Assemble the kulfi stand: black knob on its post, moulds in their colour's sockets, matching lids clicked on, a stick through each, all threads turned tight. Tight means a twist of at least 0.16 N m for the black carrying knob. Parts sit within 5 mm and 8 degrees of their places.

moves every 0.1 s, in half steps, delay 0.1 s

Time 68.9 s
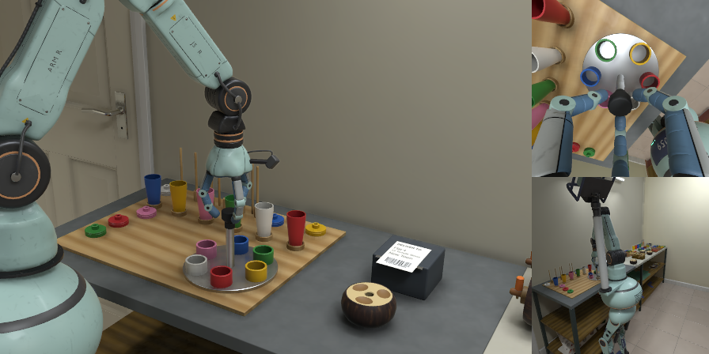C520 R482632560500600500457500410043t500471646i525514646m475515647e431505530

R500500500499400498500
R500500500500400500500
R500500500500400500500
R500500500500400500500
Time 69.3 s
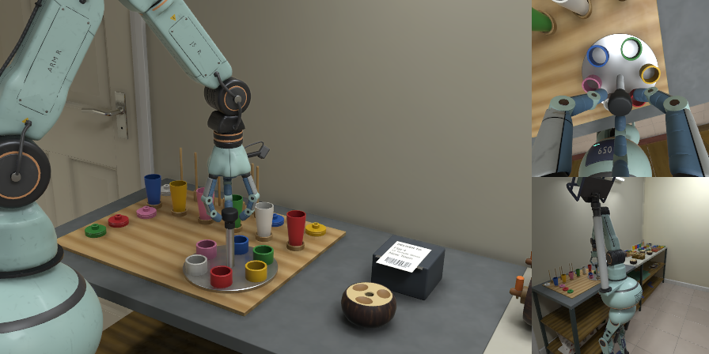C520 R482632560500600500531500405044t500470646i526515646m475515647e431504531

R500500500500398500500
R500500500500398500500
R500500500500400500500
R500500500500400500500
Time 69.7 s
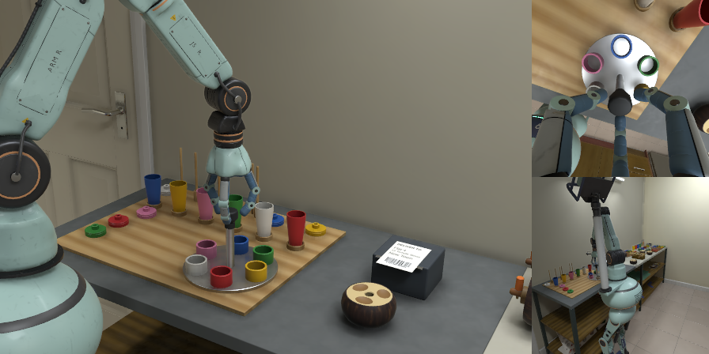C520 R482632560500600500583500445044t500470646i526515646m475515647e431504531

R500500500500398500500
R500500500500400500500
R500500500500400500500
R500500500499406498500t500505500i496498500m505497500
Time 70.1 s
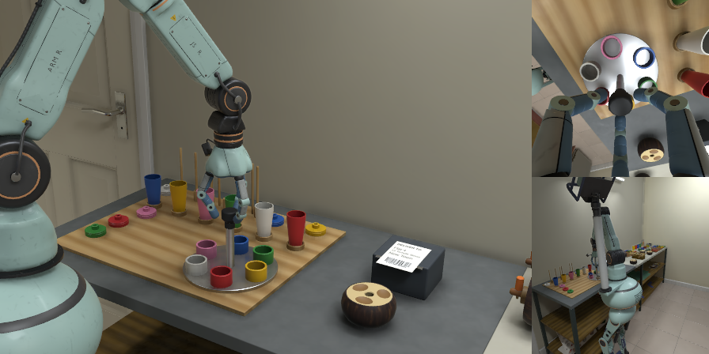C520 R482632560500600500598500517044t500470646i526515646m474515647e431505530

R500500500499436498500t500511500i490495500m510494500
R500500500500476500500t500511500i490495500m509495500
R500500500501534502500t500504500i496498500m505497500
R501500502501584502500t500503498i496497498m506497497
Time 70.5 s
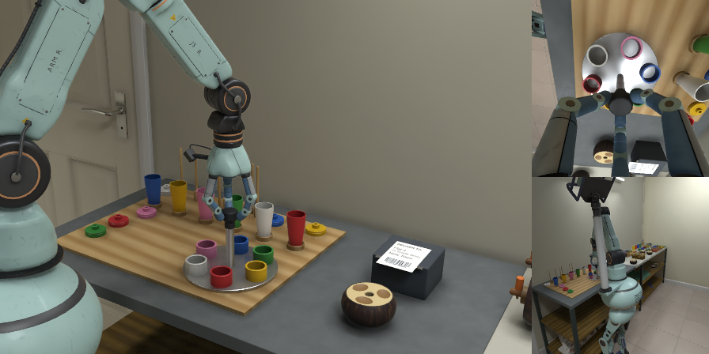C520 R482632560500600500580500560031t500477647i521512647m480511648e431504530

R501502502500606500500t500509496i489493494m513492493
R500502500500608500500t500515493i482490490m519488489
R500500500500606500500t500516493i481491490m519488489
R501500502500608500500
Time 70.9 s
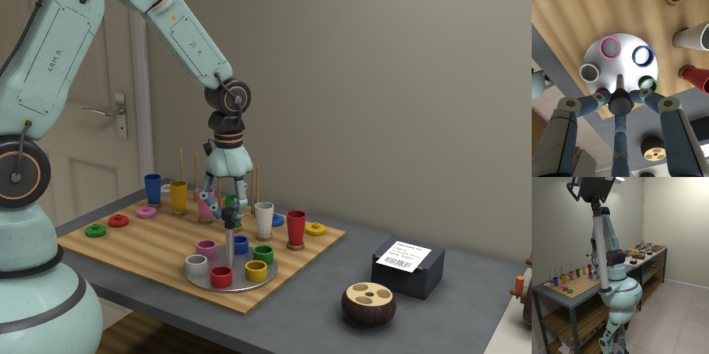C520 R482632559500600500599500484029t500477646i520511646m482511647e431505531

R501500502500608500500
R501498502500608500500
R501498502502608499500
R503500501502608499500
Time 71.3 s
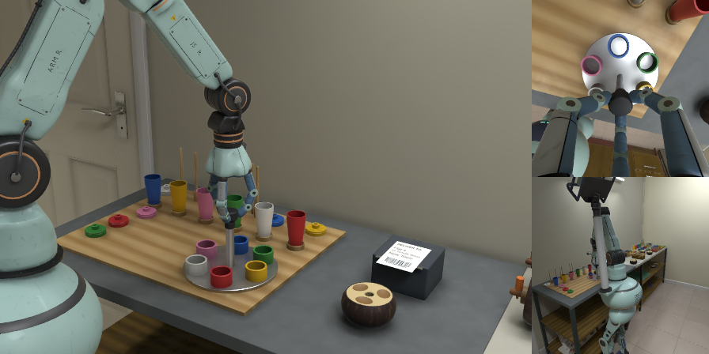C520 R482632559500600499564500423029t500478646i521510646m482511647e431505531

R503498501501608502500i479494490m516486490
R503498501501600502500i478498491m514482490
R503498501500564500500i477500490m512479490
R499498498499524498500i477504491m510475489
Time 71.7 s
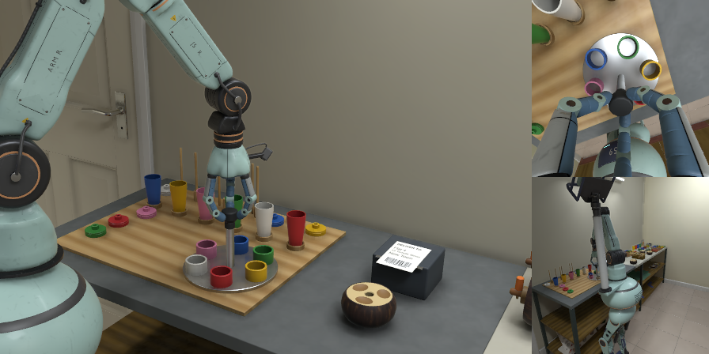C520 R482632560499600500491500400028t500479646i522504645m486518646e431505531

Rm509473489
Ri477506492m508472489
Rt500511495i483502494m509479492
Rt500504498i495501498m503494498
Rt500499500i501500500m499501500
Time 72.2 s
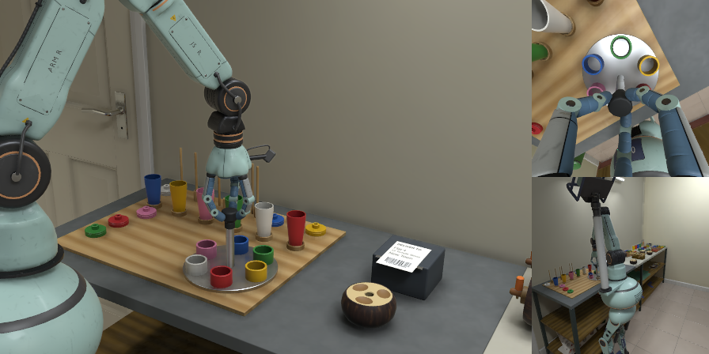C520 R482632560500600500482500402029t500478646i521504645m487518646e431504531

Rt500497500i503501500m497502500
Rt500496500i504503500m495502500
Rt500490500i508509501m487501501
Rt500492500i505510501m488499501
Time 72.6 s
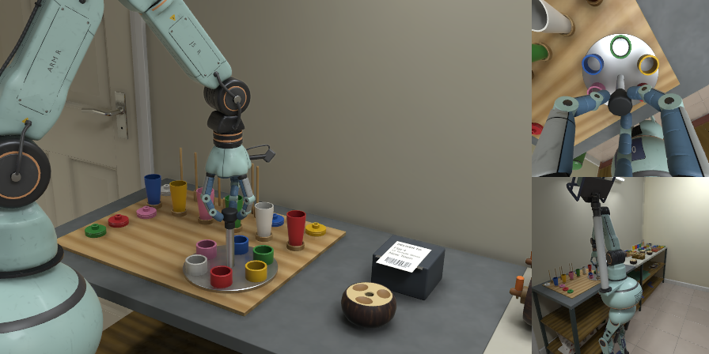C520 R482632560500600500481500402040t500471646i527508646m481521646e430504530

Ri502508501m491497500
Rt500499500m496497500
hold
R500496500i500501500
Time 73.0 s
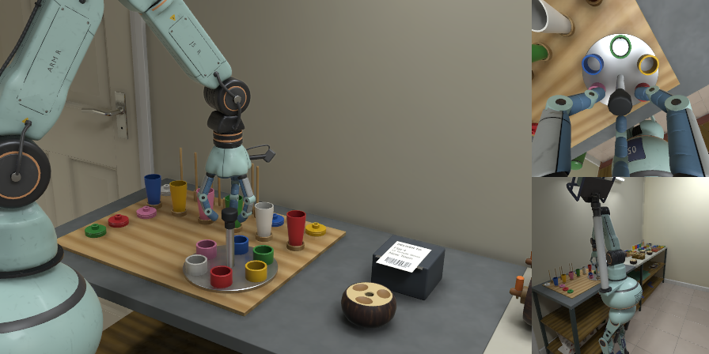C520 R482632560500600500480500402050t500467646i528515646m472517647e430504530

R501476502
R495454508501498502500t500497500i503502500m497501500
R473456539501492502500
R451472572500486500500t500498500
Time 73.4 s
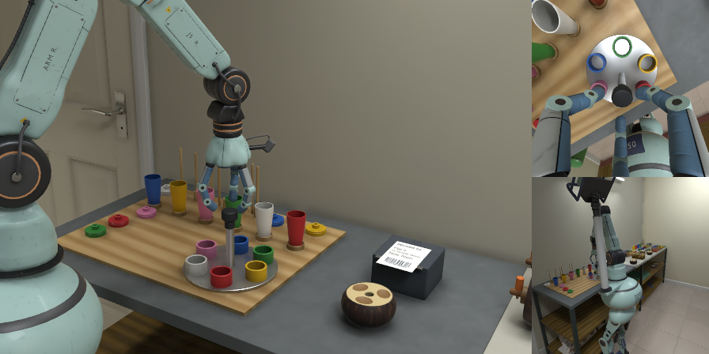C520 R481626561500600500482500402053t500465646i530517646m471518647e427503529

R441492590500484500500
R439504594500484500500
R439510594501484502500
R441512593501484502500
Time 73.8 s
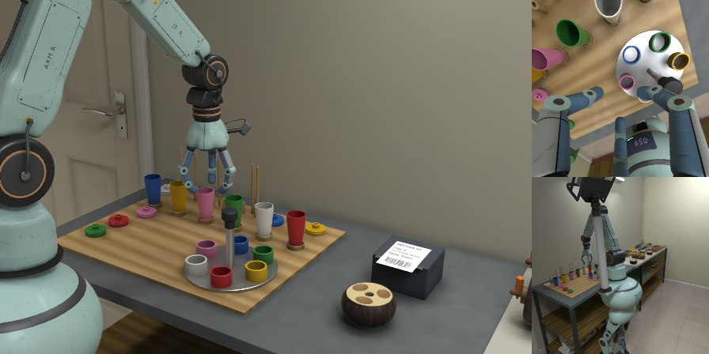C520 R468624581500600499494500400056t500464646i531518647m469518647e422502534

R439516594501484502500
R439516594501486502500
R441516593503486501500
R440516591503484501500
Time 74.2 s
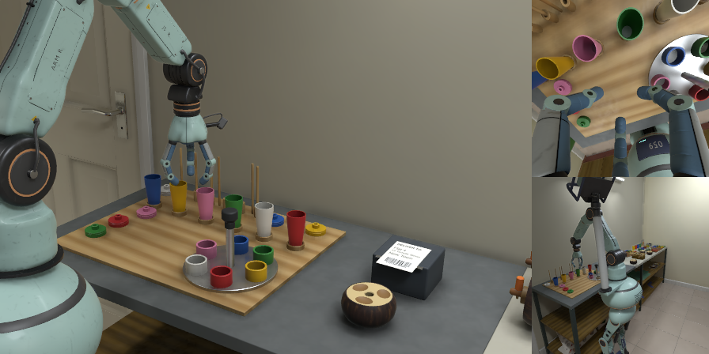C520 R454628604500600500507500400056t500464646i531518647m469518647e419507548

R438516592501484502500
R441516593501484502500
R441516593500484500500
R441516593502484499500
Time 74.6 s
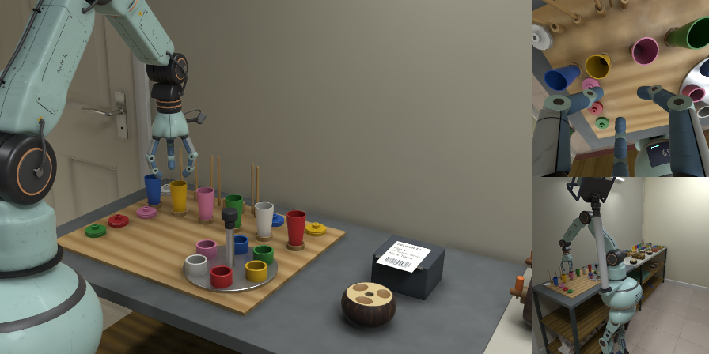C520 R442631622500600499518499402056t500464646i531518647m469518647e417513557

R441518593503484501500
R442520587501484502500
R454520570501488502500
R469518548503492501500
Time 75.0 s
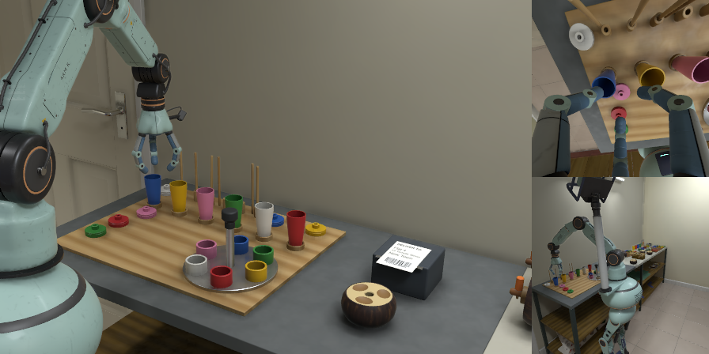C520 R429635642500600499530499404056t500464646i531518647m469518647e413522570

R485510524503496501500
hold
hold
hold
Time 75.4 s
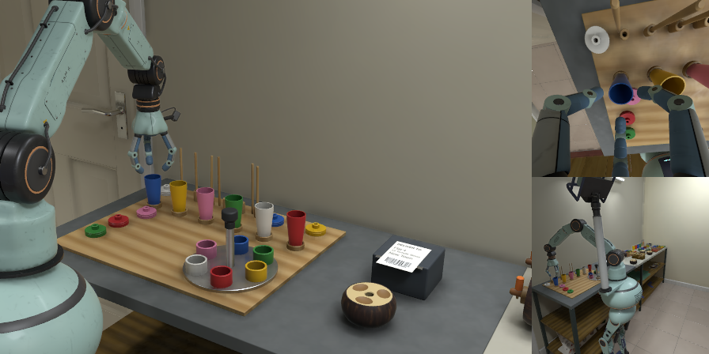C520 R426637646500600500532500405056t500464646i531518647m469518647e411526574

R503516501
R503530501
R503534501
R500528500t500506500i495498500m505497500
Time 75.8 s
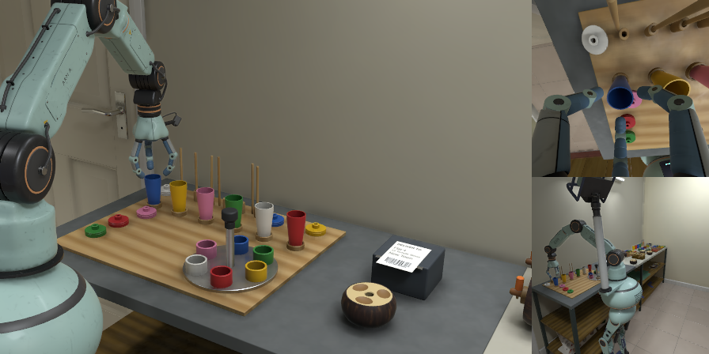C520 R427641646500600500532500405056t500464646i531518647m469518647e412528575

R500522500t500512500i490494500m511494500
R500516500t500512500i490494500m511494500
R500508500t500502499i497499499m503498499
Rt500504498i493496497m507496497
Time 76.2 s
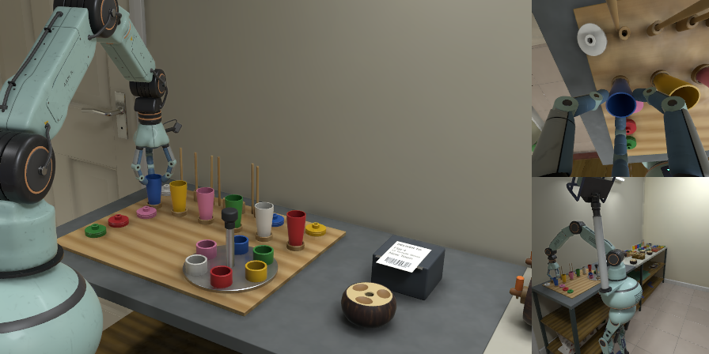C520 R427645646500600500532500405041t500473647i525514647m475514647e412530577

R500504500t500508496i488493494m512493494
Rt500510496i487493494m514492494
Ri487493495
Rm513493495
R500496500
R500478500
